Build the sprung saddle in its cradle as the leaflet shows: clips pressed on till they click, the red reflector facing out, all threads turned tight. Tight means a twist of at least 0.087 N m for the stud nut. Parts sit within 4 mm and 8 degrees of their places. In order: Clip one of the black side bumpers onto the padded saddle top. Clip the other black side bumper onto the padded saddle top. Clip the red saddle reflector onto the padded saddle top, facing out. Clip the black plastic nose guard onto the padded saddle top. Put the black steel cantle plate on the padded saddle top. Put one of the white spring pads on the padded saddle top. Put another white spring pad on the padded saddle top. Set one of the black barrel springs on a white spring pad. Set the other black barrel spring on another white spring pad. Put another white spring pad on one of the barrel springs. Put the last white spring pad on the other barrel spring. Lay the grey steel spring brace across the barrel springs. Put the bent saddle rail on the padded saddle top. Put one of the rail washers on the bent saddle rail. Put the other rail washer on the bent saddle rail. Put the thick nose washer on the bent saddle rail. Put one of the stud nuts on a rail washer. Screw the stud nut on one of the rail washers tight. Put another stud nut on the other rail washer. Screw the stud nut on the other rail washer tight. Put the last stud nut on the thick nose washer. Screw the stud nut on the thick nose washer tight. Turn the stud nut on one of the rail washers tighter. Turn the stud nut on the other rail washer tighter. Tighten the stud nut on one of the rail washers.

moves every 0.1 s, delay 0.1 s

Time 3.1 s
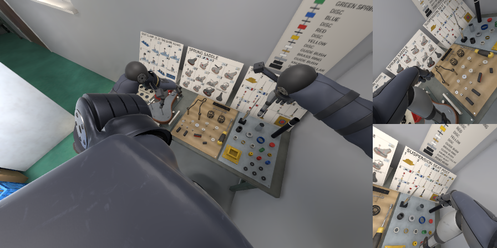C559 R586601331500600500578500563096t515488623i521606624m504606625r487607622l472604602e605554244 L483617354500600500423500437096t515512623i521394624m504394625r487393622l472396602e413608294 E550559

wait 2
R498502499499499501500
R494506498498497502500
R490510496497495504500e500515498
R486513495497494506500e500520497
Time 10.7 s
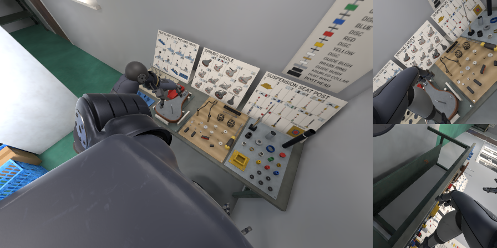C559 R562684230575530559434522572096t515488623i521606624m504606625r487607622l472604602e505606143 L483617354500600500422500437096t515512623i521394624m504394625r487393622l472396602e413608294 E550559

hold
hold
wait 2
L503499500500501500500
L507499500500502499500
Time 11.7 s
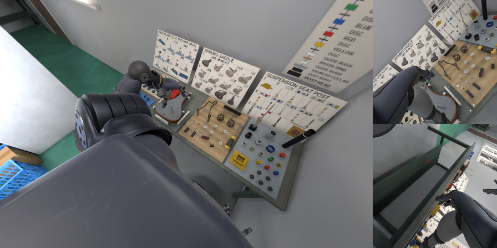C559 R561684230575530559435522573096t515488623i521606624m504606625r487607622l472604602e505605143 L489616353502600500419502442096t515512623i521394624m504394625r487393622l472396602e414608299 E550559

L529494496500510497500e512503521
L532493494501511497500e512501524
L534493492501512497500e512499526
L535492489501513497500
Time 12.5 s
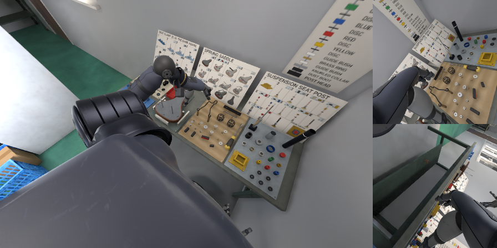C559 R561684230575530559435522573096t515488623i521606624m504606625r487607622l472604602e505605143 L517610346508600502403508475096t515512623i521394624m504394625r487393622l472396602e426605323 E550559

L527494484503515502500e514482532
L523496484503514503500e513479531
L518497485504514504500e512476530
L513499487504513505500e510473528
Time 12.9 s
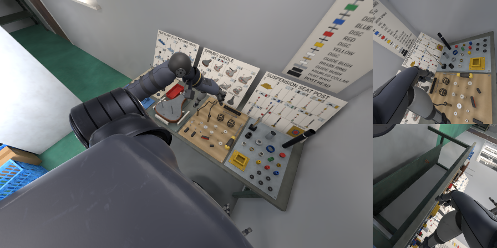C559 R561684230575530559435522573096t515488623i521606624m504606625r487607622l472604602e505605143 L528608339505600505400505497096t515512623i521394624m504394625r487393622l472396602e432597337 E550559

R500500500 L509501491504511506500e508470526
L505503494503509507500e506467524
L501503499503507507500e503464521
L497503503502505507500e500463517
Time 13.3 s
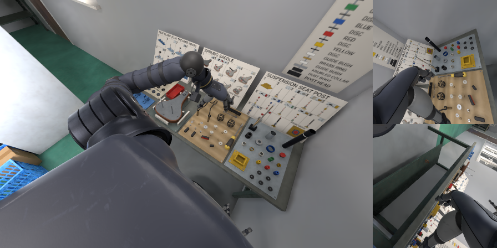C559 R561684230575530559435522573096t515488623i521606624m504606625r487607622l472604602e505605143 L531608336496599511401494513096t515512623i521394624m504394625r487393622l472396602e435583348 E550559

L494503508501502507500e496462514
L492502512500499506500e493462510
L490501516500497504500e490463505
L487501519499495503500e486463501
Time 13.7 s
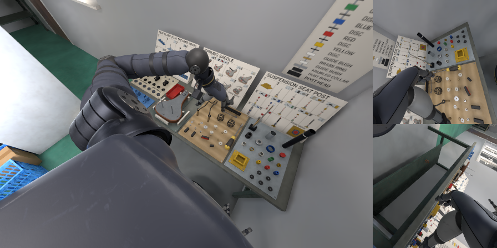C559 R561684230575530559435522573096t515488623i521606624m504606625r487607622l472604602e505606143 L528610339487598513402485515096t515512623i521394624m504394625r487393622l472396602e434571352 E550559

L484501522498492503500e484466498
L482499523497490502500e483470495
L480499524497489500500e480475491
L478499524497487499500e478479487
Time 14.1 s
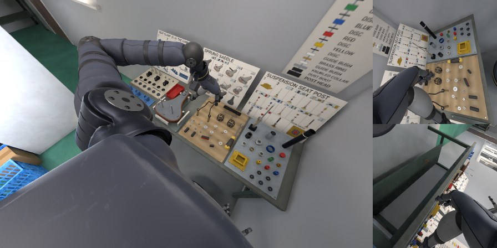C559 R561684230575530559435522573096t515488623i521606624m504606625r487607622l472604602e505606143 L522610348481598509402481505096t515512623i521394624m504394625r487393622l472396602e428556351 E550559

L477499522496486498500e479482485
Re500500500 L477500521495486497500e478487484
L477501520495485496500e478491483
L478500520495484494500e477495481
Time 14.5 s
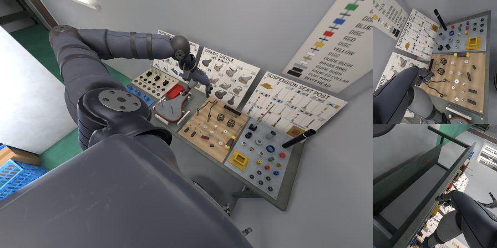C559 R561684230575530559435522573096t515488623i521606624m504606625r487607622l472604602e505605143 L512609357483599500402483487096t515512623i521394624m504394625r487393622l472396602e418549345 E550559

L478502517494485494500e479500481
Re500500498 L480503513494487494500e482503482
L483503511495487493500e483505483
Re500499501 L486504510495488493500e485506483
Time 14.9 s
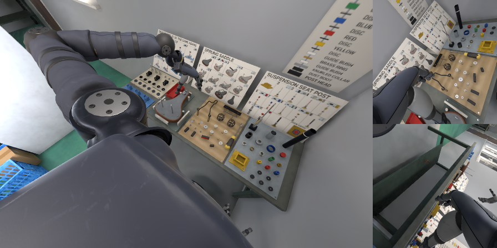C559 R561683230575530559435522573096t515488623i521606624m504606625r487607622l472604602e505605143 L503610365495599487407491464096t515512623i521394624m504394625r487393622l472396602e408548335 E550559

Re500499501 L487505508495489494500e487508485
L488505506495490494500e489508485
L491505505496491494500e490507487
L492505504496492495500e492507489
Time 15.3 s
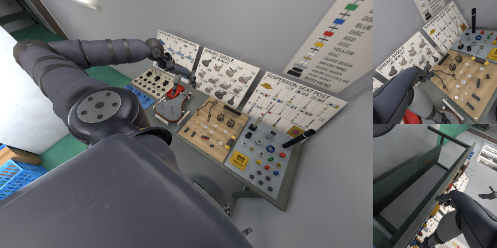C559 R561684230575530559435522573096t515488623i521606624m504606625r487607622l472604602e505606143 L498612368507598480413496450096t515512623i521394624m504394625r487393622l472396602e403552329 E550559

L494504503497494495500e495509491
L496503502497495496500e496508493
L498502501498496497500e497505495
L498502501499498498500
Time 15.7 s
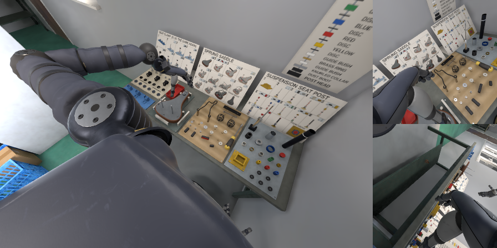C559 R561684230575530559435522573096t515488623i521606624m504606625r487607622l472604602e505606143 L496614369516596476418499443096t515512623i521394624m504394625r487393622l472396602e401555326 E550559

hold
hold
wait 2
Li498500500m500512501r500507501l500501500
Li496500500m500543488r500533498l502518507
